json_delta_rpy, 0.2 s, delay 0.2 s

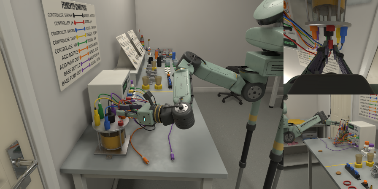R 837 307 188, 92 -37 -13, 38 93 -1, 13. Base. Camera 692 969 528, 9 -92 -37, -100 -8 -4

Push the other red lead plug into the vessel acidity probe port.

{"arm": {"position": {"x": 0.2, "y": -0.6, "z": -3.1}, "rotation": {"roll": -0.7, "pitch": -0.2, "yaw": 0.0}, "grip": 0.00}}
